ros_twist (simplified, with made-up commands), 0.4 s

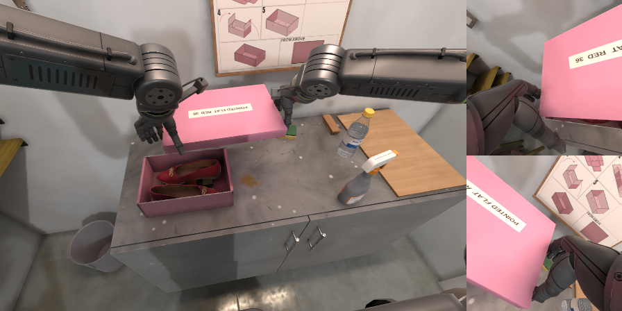R 555 -213 1100, 0 5 -100, 100 -4 0, 67, tips 8 0 104, 16 81 104, 3 77 105, -11 77 102, -24 79 90. L 493 75 1111, -16 -12 -98, -78 -59 20, 81, tips 12 11 103, 18 -84 106, 4 -90 105, -11 -90 102, -24 -88 86. Base. Head -9 49. Camera 131 -16 1469, 64 -10 -76, -16 -99 0

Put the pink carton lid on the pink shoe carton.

right_twist: {linear: {x: 0.000, y: 0.003, z: 0.000}, angular: {x: 0.00, y: 0.00, z: 0.00}}
right_gripper: {position: 0.052}
right_thumb: {thumb_x: 0.000, thumb_y: 0.000, thumb_z: 0.000}
right_index: {index_x: 0.000, index_y: 0.000, index_z: 0.000}
right_middle: {middle_x: 0.000, middle_y: 0.000, middle_z: 0.000}
right_ring: {ring_x: 0.000, ring_y: 0.000, ring_z: 0.000}
right_little: {little_x: 0.000, little_y: 0.000, little_z: 0.000}
left_twist: {linear: {x: 0.000, y: 0.003, z: 0.000}, angular: {x: 0.00, y: 0.00, z: 0.00}}
left_gripper: {position: 0.081}
left_thumb: {thumb_x: 0.000, thumb_y: 0.000, thumb_z: 0.000}
left_index: {index_x: 0.000, index_y: 0.000, index_z: 0.000}
left_middle: {middle_x: 0.000, middle_y: 0.000, middle_z: 0.000}
left_ring: {ring_x: 0.000, ring_y: 0.000, ring_z: 0.000}
left_little: {little_x: 0.000, little_y: 0.000, little_z: 0.000}
cmd_vel: {linear: {x: 0.000, y: 0.000}, angular: {z: 0.000}}
head: {pan: 0.00, tilt: 0.00}
